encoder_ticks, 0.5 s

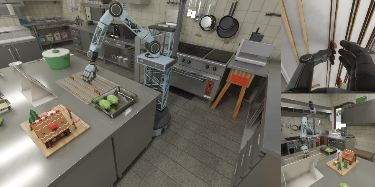R joints 35 43 -4 110 41 19 -76, 620 -386 38, 27 -1 -96, 96 0 27, 20, tips 0 1 169, 30 45 178, 0 44 178, -30 50 180. Torso joints 568. Base. Camera 1345 827 794, -66 -49 -57, -62 79 3
2443,2535,1997,3302,2515,2261,1187,20,0,1,169,30,45,178,0,44,178,-30,50,180,568,0,0,2048

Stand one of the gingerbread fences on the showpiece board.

2440,2539,1997,3297,2515,2260,1190,18,0,1,169,30,45,178,0,42,178,-30,45,179,568,0,0,2048
